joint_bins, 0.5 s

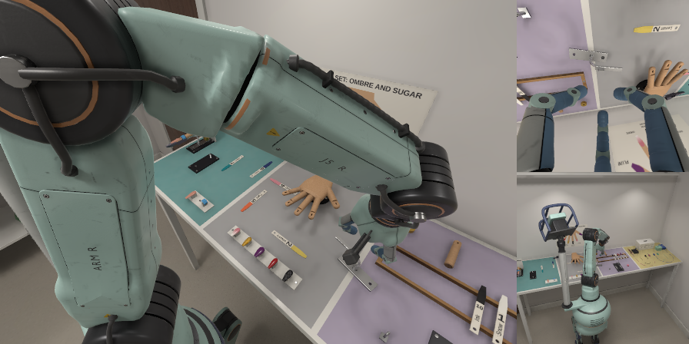R joints 39 0 117 34 50 -116, 370 -194 1013, 34 14 -93, 49 82 30, 43, tips 0 -35 147, 23 13 147, -23 13 147. Torso joints 202. Base. Camera 22 -243 1449, 51 55 -66, 69 -72 -6

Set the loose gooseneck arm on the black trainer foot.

102 123 141 46 94 136 28 128 139 124 114 121 123 142 121 123 128 128 128 128
